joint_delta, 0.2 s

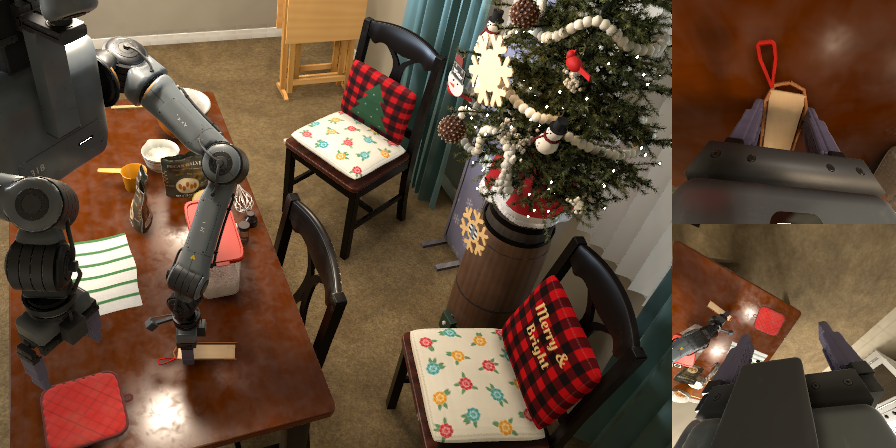R joints -31 144 33 87 -80 44 122, 506 -382 594, 0 0 -100, 0 -100 0, 94. L joints 71 0 -135 76 -42 -10 -156, 371 35 14, 1 0 -100, -57 82 -1, 56. Torso joints 643. Base. Camera 1074 -728 1467, -30 67 -68, 86 49 11

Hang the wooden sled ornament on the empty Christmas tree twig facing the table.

L500500500500500500500492 B500500500
